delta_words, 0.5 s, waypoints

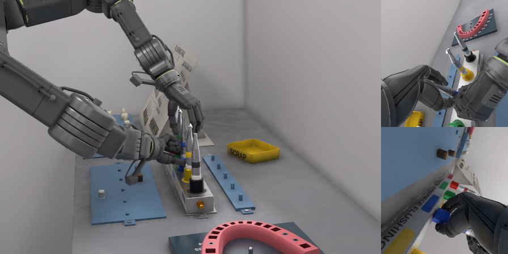R -24 459 1457, 89 41 17, -18 0 98, 22, tips 13 22 104, 20 58 106, 5 55 106, -9 34 48, -18 34 43. L -29 383 1458, -1 100 1, -84 -2 54, 30, tips 12 -18 104, 17 -61 106, 4 -60 105, -10 -61 102, -23 -62 92. Base. Camera 514, -1 25 97, 100 3 0

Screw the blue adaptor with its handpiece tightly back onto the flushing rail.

R left 2 near 1 cw 15 close 15t502519494i498487497m500490496r500500500l501499500 L right 2 up 2 near 1 ccw 65 tipright 1 close 1t500500500i500500500m500500501r500500500l500500500 B500500500
